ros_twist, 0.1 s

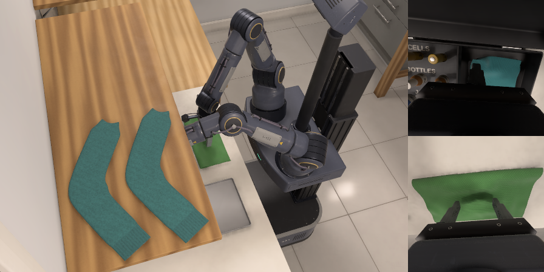R 372 -77 27, 0 0 -100, 0 -100 0, 77. L 709 81 42, 27 0 -96, 0 -100 0, 0. Base. Camera 724 866 1466, -20 -54 -82, -95 30 3

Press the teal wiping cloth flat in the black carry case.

right_twist: {linear: {x: 0.000, y: 0.000, z: 0.000}, angular: {x: 0.00, y: 0.00, z: 0.00}}
right_gripper: {position: 0.077}
left_twist: {linear: {x: 0.000, y: 0.000, z: 0.000}, angular: {x: 0.00, y: 0.00, z: 0.00}}
left_gripper: {position: 0.000}
cmd_vel: {linear: {x: 0.000, y: 0.000}, angular: {z: 0.00}}
